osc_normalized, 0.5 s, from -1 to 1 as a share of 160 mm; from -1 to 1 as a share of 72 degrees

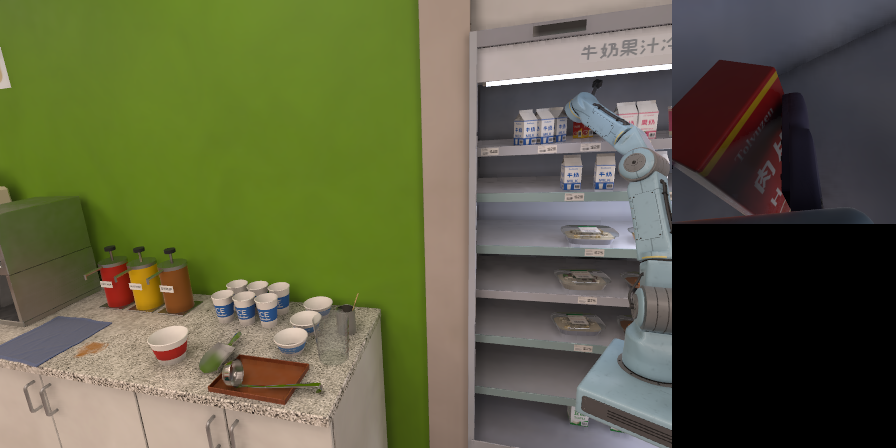R 420 -548 718, 12 -99 -11, -99 -12 -1, 63. Base. Camera -117 1254 777, 73 -64 -25, -67 -74 -8

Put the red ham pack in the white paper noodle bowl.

[0.017, 0.034, 0.000, 0.000, 0.000, 0.000, -0.37, 0.000, 0.000, 0.000]
